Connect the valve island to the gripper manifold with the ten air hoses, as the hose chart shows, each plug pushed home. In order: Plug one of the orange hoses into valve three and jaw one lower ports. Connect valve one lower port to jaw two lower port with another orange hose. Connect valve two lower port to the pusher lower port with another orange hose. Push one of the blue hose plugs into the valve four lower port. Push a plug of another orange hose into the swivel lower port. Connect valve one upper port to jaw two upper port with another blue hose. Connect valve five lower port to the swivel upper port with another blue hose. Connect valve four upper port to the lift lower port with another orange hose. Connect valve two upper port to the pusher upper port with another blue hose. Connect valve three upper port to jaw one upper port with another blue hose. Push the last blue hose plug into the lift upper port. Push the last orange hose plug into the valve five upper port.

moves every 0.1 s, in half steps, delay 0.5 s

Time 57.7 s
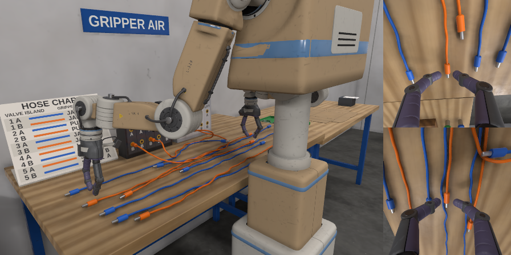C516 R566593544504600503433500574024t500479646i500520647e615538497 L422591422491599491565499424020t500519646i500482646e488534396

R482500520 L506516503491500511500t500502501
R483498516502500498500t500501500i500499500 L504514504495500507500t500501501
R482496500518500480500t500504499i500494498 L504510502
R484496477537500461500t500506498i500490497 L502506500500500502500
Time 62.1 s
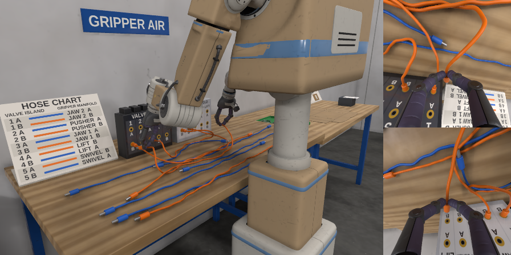C516 R533581561484593532411501453003t500490647i500509647e604532513 L454581488470593520444499417001t500508648i500490648e489532409

R491504509 L489508507
R498498500500500502500 L496502500
R502498498 L500498498500500500500t500484492i500522489
Lt500487494i500516493
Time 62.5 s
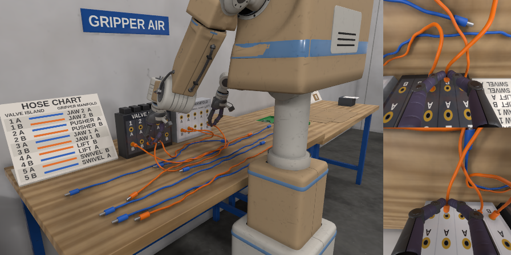C516 R523584569476594526426500432003t500490647i500509647e596528519 L456584506476593526427500432001t500508648i500490648e486525424

Lt500489495i500514494
hold
hold
hold
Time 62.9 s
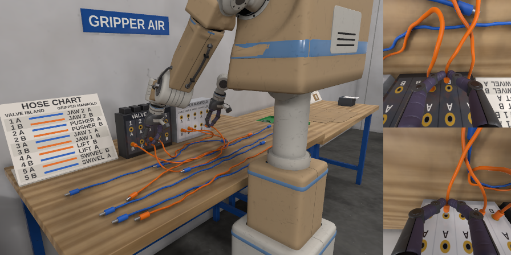C516 R521586571475593526427499432003t500490647i500509647e593525521 L454586509476593526427500432001t500508648i500490648e485522428

L500496496
L499496494
hold
hold
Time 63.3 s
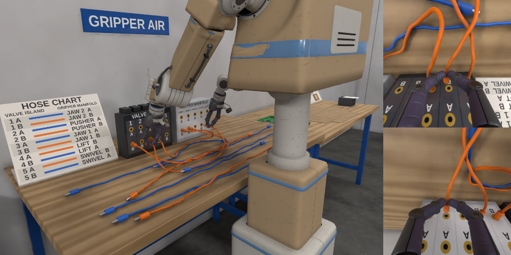C516 R521586571475593526427499432003t500490647i500509647e593525521 L453586508476593526426500432001t500508648i500490648e484522428

hold
hold
hold
hold
hold
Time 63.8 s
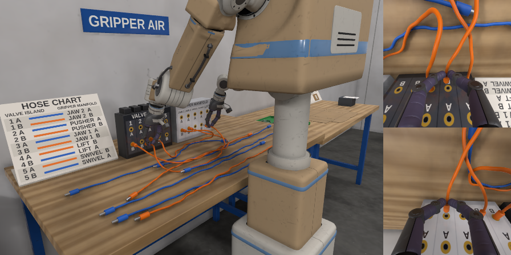C516 R521586571475593526427499432003t500490647i500509647e593525521 L453586508476593526426500432001t500508648i500490648e484522428

hold
hold
hold
hold
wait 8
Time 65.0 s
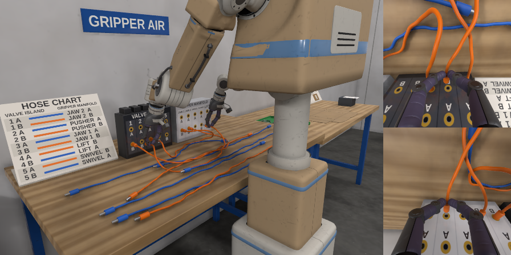C516 R521586571475593526427499432003t500490647i500509647e593525521 L453586508476593526426500432001t500508648i500490648e484522428

hold
hold
hold
hold
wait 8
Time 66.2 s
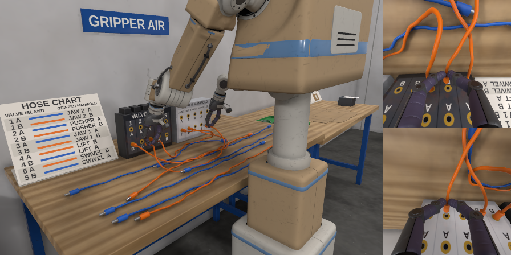C516 R521586571475593526427499432003t500490647i500509647e593525521 L453586508476593526426500432001t500508648i500490648e484522428

hold
hold
hold
hold
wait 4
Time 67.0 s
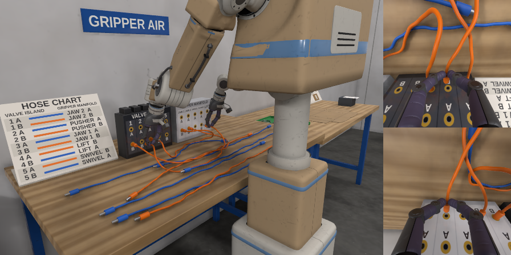C516 R521586571475593526427499432003t500490647i500509647e593525521 L453586508476593526426500432001t500508648i500490648e484522428

hold
hold
hold
hold
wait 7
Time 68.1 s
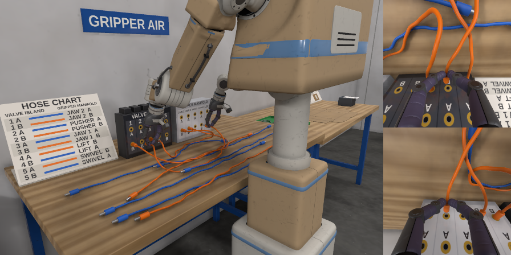C516 R521586571475593526427499432003t500490647i500509647e593525521 L453586508476593526426500432001t500508648i500490648e484522428

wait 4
R496496502 L494490501
R491496507 L486486503
R487496509 L484488505
R489496509 L491494507
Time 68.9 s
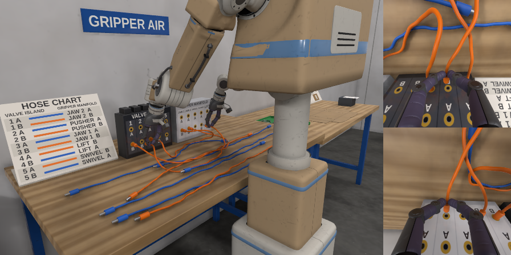C516 R521586571475593526427499432003t500490647i500509647e593525521 L453586508476593526426500432001t500508648i500490648e484522428

R493496507 L495498507505496506500
R495496507 L498502504509494509500
R498496502502498500500 L500502500509496507500
L500498500
